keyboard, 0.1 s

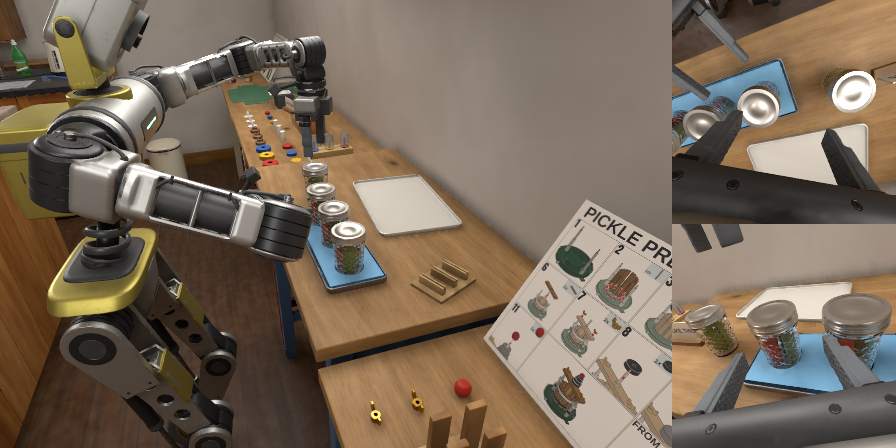R -109 459 888, 77 26 58, 60 0 -80, 82. L -63 350 988, 0 100 0, 26 0 97, 88. Base. Camera 1413, -2 50 87, 100 3 0

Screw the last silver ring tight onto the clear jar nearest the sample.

R> d1 r2 s1 L> a2 r1 w2
